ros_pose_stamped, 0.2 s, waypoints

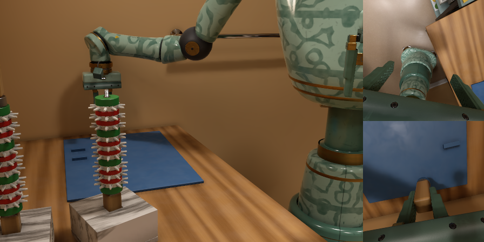R -9 -700 106, -1 -2 -100, 59 -81 0, 25. L 349 4 282, 0 0 -100, -1 -100 0, 110. Base. Camera 977 -145 393, -92 -28 -28, -29 96 1
right_pose: {position: {x: -0.0093, y: -0.6996, z: 0.1056}, orientation: {x: 0.951, y: 0.310, z: -0.009, w: 0.005}}
right_gripper: {position: 0.0253}
left_pose: {position: {x: 0.3485, y: 0.0039, z: 0.2820}, orientation: {x: -1.000, y: 0.004, z: 0.000, w: 0.001}}
left_gripper: {position: 0.1100}
base: {forward: 0.0000, left: 0.0000, turn_left: 0.000}

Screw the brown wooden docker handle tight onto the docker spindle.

right_pose: {position: {x: 0.0303, y: -0.6784, z: 0.1312}, orientation: {x: 0.947, y: 0.322, z: -0.005, w: 0.001}}
right_gripper: {position: 0.0001}
left_pose: {position: {x: 0.3488, y: 0.0042, z: 0.2820}, orientation: {x: -1.000, y: 0.004, z: 0.000, w: 0.001}}
base: {forward: 0.0000, left: 0.0001, turn_left: 0.000}
